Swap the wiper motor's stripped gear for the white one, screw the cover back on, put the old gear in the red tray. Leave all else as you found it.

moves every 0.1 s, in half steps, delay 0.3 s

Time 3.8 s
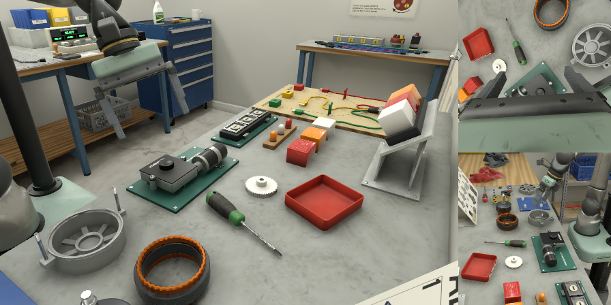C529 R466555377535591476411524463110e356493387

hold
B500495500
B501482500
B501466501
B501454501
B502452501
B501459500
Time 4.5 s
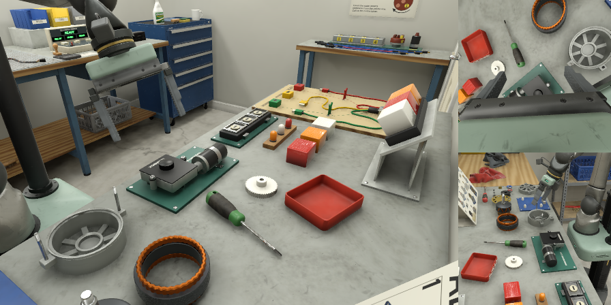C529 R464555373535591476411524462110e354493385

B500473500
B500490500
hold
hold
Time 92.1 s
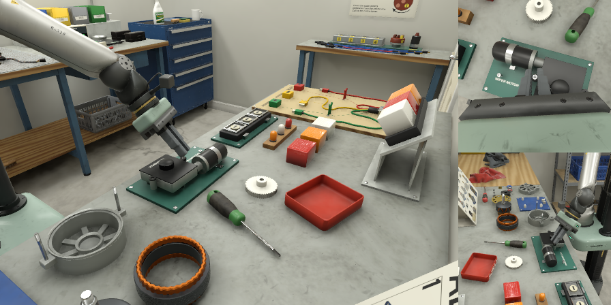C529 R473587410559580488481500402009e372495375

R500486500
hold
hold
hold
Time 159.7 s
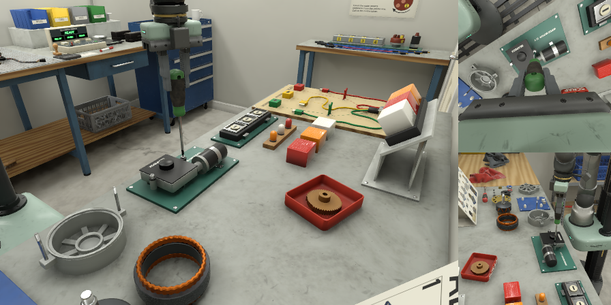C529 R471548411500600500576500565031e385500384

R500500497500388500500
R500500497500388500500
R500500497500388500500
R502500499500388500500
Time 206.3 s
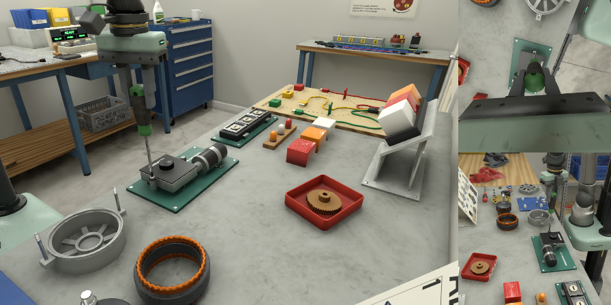C529 R457550388500600500405500530031e369494367

R500506500500578500500
R500506500500580500500
R500506500500580500500
R500506503500578500500
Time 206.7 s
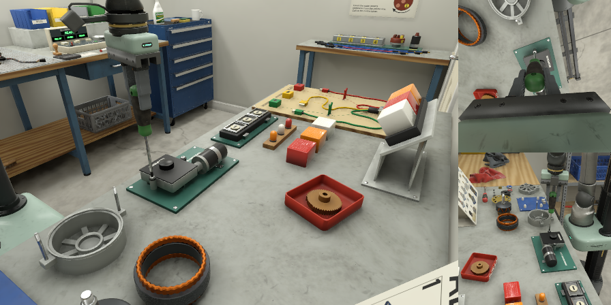C529 R457550389500600500437500578031e369494367

R500506503500578500500
R501506502500578500500
R501506502501580502500
R501506502501580502500
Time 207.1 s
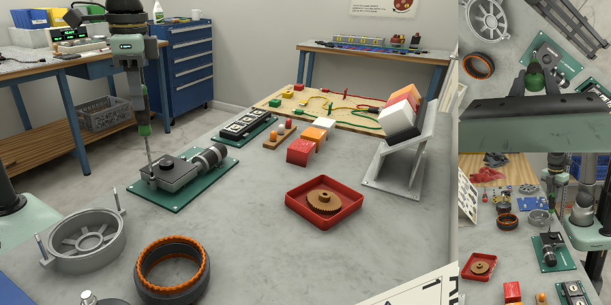C529 R457550389500600500492500600031e369494368

R501506502500580500500
R501506502500580500500
R503506500500580500500
R503506500500582500500
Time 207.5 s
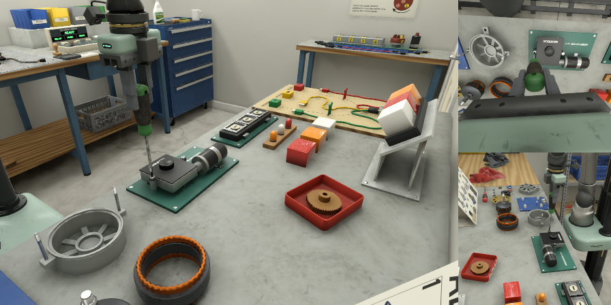C529 R457550389500600500548500588031e369494368

R502506499500584500500
R502506499502580499500
R502506499500562500500
R503506500500544500500
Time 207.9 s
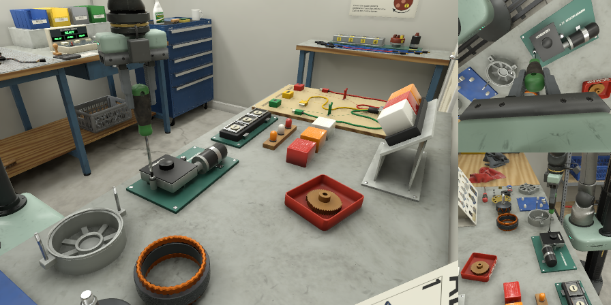C529 R457550390500600499588500547031e370494368

R502506499500536500500
R502506499500534500500
R500500500500496500500
R500500500500486500500
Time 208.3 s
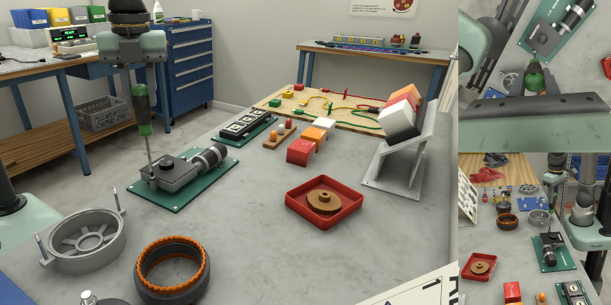C529 R458550390500600500599500511031e370494368

hold
hold
hold
R500486500500500500507
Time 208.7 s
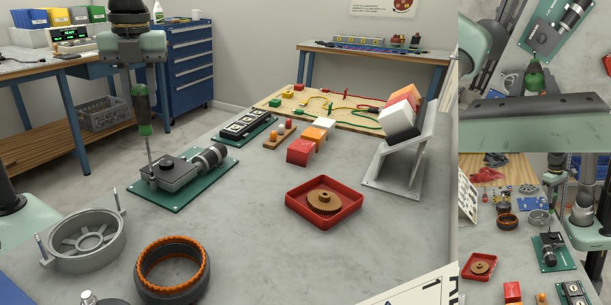C529 R458550390500600500599500510031e370494368

R500474500500498500500
R503470498500490500500
R508474494497476500500
R518488490496452498500
R524500486493428497500
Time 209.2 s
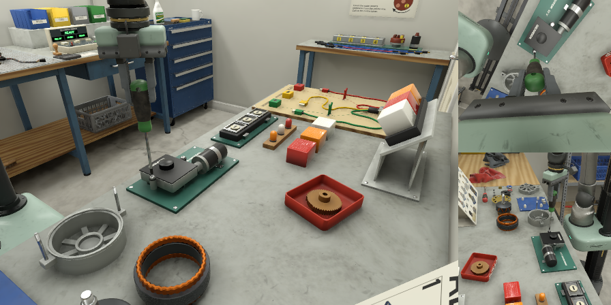C529 R458547390500600500599500511031e370494368

R531504481493414497500
R532504483492408499500
R533504481490406500500
R533506481488406501500
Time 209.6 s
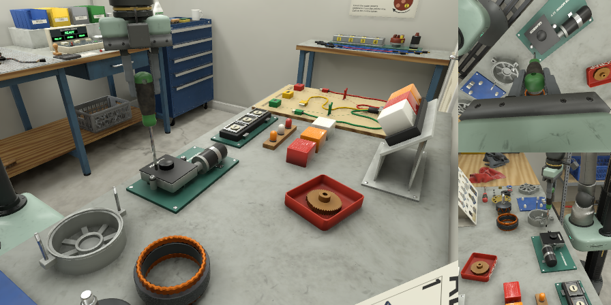C529 R461544388502600497589499545031e372495368

R532506480487406502500
R529506482487406502500
R530506484484406501500
R530506484481406504500
